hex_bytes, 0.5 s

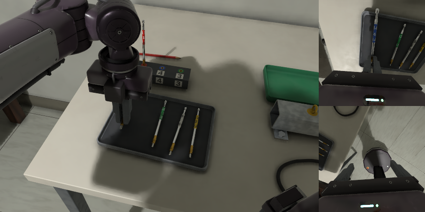R 127 256 12, 0 100 0, 42 0 -91, 110. L -64 400 332, -2 99 -10, 98 0 -19, 5. Camera 441, 2 74 67, 100 -3 0

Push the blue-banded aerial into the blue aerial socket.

8008008008008008000009D989F68C803C68811FFF
